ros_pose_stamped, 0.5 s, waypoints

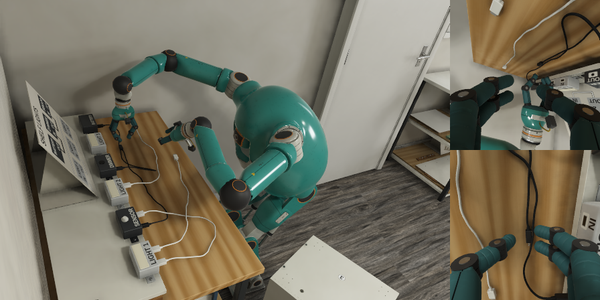R 600 -182 80, 0 1 -100, 99 15 0, 24, tips 0 -21 146, 12 20 147, -12 20 147. L 460 -42 156, 35 -71 -61, 84 53 -14, 29, tips 0 24 146, 12 -22 147, -12 -22 147. Base. Camera 764 1151 985, -35 -74 -57, -93 34 13
right_pose: {position: {x: 0.6005, y: -0.1821, z: 0.0796}, orientation: {x: -0.651, y: -0.759, z: -0.005, w: 0.002}}
right_gripper: {position: 0.0237}
right_thumb: {thumb_x: 0.0000, thumb_y: -0.0208, thumb_z: 0.1457}
right_index: {index_x: 0.0115, index_y: 0.0201, index_z: 0.1466}
right_middle: {middle_x: -0.0115, middle_y: 0.0199, middle_z: 0.1466}
left_pose: {position: {x: 0.4596, y: -0.0425, z: 0.1559}, orientation: {x: 0.406, y: 0.800, z: -0.267, w: 0.351}}
left_gripper: {position: 0.0289}
left_thumb: {thumb_x: 0.0000, thumb_y: 0.0235, thumb_z: 0.1456}
left_index: {index_x: 0.0115, index_y: -0.0225, index_z: 0.1469}
left_middle: {middle_x: -0.0115, middle_y: -0.0225, middle_z: 0.1466}
base: {forward: 0.0000, left: 0.0000, turn_left: 0.000}

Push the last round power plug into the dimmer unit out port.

right_pose: {position: {x: 0.5887, y: -0.1396, z: 0.0308}, orientation: {x: -0.651, y: -0.759, z: -0.005, w: 0.007}}
right_gripper: {position: 0.0239}
right_thumb: {thumb_x: 0.0000, thumb_y: -0.0212, thumb_z: 0.1455}
right_index: {index_x: 0.0115, index_y: 0.0205, index_z: 0.1466}
right_middle: {middle_x: -0.0115, middle_y: 0.0195, middle_z: 0.1465}
left_pose: {position: {x: 0.4597, y: -0.0424, z: 0.1559}, orientation: {x: 0.406, y: 0.800, z: -0.267, w: 0.351}}
left_gripper: {position: 0.0292}
left_index: {index_x: 0.0115, index_y: -0.0226, index_z: 0.1469}
left_middle: {middle_x: -0.0115, middle_y: -0.0224, middle_z: 0.1467}
base: {forward: 0.0002, left: 0.0001, turn_left: -0.001}
